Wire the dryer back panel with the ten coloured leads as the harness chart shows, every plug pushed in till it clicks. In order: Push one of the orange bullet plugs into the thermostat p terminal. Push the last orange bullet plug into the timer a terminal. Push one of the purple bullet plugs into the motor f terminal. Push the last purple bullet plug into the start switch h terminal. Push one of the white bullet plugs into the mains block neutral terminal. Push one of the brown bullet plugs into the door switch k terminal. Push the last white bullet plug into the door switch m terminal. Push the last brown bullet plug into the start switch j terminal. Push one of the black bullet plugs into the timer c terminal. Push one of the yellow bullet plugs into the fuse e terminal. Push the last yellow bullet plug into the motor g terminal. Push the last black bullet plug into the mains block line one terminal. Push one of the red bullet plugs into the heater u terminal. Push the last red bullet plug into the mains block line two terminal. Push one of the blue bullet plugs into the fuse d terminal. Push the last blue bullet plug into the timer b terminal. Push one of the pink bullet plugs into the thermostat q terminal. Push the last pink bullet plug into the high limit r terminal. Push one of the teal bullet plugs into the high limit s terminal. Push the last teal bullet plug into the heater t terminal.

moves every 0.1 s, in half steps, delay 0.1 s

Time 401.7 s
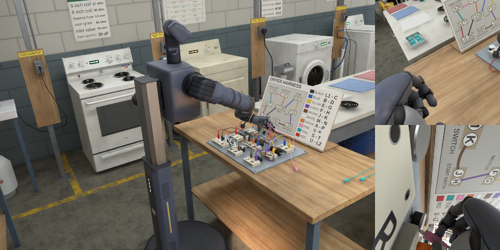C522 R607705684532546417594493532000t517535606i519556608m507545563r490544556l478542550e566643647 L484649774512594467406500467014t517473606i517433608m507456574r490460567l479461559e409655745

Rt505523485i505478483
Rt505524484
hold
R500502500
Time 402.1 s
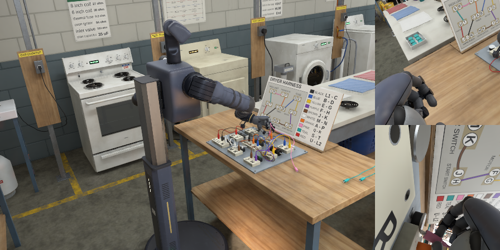C522 R607705684532546417594493532000t517536606i519556608m507545563r490544556l478542550e566643647 L484649774512594467406500467014t517473606i517433608m507456574r490460567l479461559e409655745

R500496500
R495494496498500501500e505506489
R490492493498500501500t504522485e504510485
R487494492500500503500t503519489i504482487m500500499r500500499e503508488
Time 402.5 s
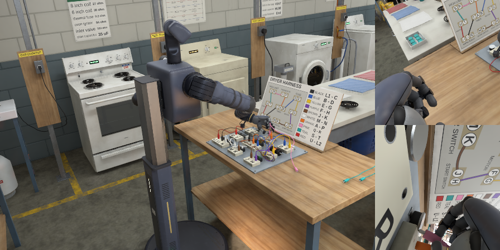C522 R606704684532546417594494533000t518536606i519556608m507545563r490544556l478542550e567644645 L484649774512594467406500467014t517473606i517433608m507456574r490460567l479461559e409655745

R488498494t502514492i503485490m500500498r500501498l500501499e502508489
R493504497t502511494i502489493m500500499e498512494
R497504500l501500500e495512496
R500506500t502511494i501488492m500500501r500499500e492510499
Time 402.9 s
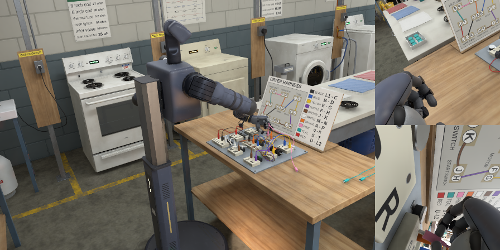C522 R604704683531546417594495533000t518535606i522555608m507545561r490544555l477543549e567646643 L484649774512594467406500467014t517473606i517433608m507456574r490460567l479461559e409655745

R500508500e492510499
R500508500e492512499
R500506500t503513494r500500501l500500501e493512497
R502506499t503515492i503486491
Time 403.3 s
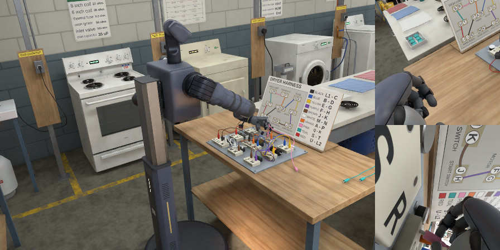C522 R604705683531546417594495533001t518535606i519555608m507545562r490543555l478542550e565648643 L484649774512594467406500467014t517473606i517433608m507456574r490460567l479461559e409655745

R502506499t503518490i504483488
Rt503520489i504482487
Rt504522487i505480485
Rt504524485i505478483
